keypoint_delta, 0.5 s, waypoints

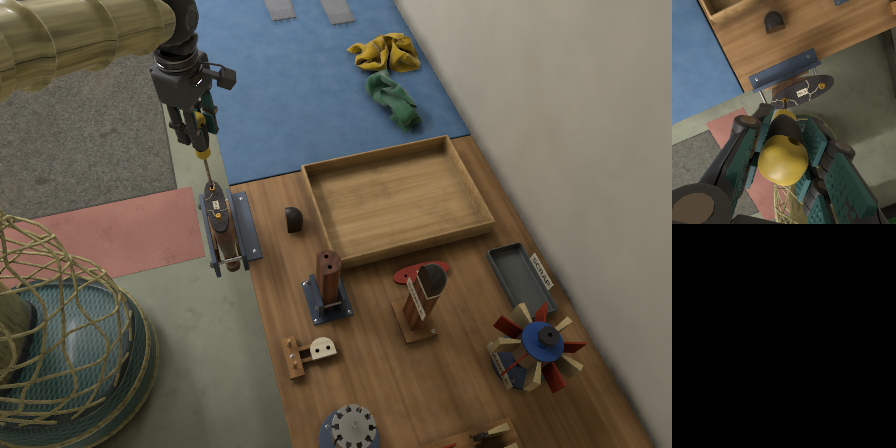R -211 675 611, 1 100 -1, -39 -1 -92, 31. Base. Camera 983, 4 85 53, 100 -5 0

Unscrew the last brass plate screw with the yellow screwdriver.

R500505498465500469533500533 B500500500
